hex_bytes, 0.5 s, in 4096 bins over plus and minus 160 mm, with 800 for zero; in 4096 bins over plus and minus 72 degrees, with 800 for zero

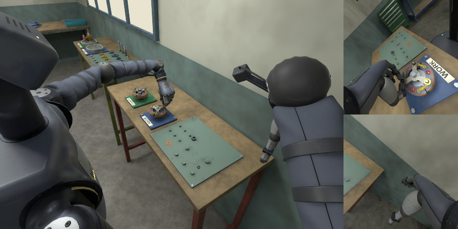R 247 316 303, 0 100 0, 83 0 56, 96, tips 15 -12 123, 21 106 124, 4 106 125, -13 107 122, -28 104 102. L -42 600 902, 0 100 0, -49 0 87, 2, tips 18 -34 107, 19 -56 108, 6 -44 65, -10 -43 58, -21 -41 52. Base. Camera 672, 0 60 80, 100 0 0

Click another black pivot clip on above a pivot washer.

8008008008008008000008008008008008008008008008008008008008008008008007F9854800800800FFF800800800800800800800800800800800800800800800800800800
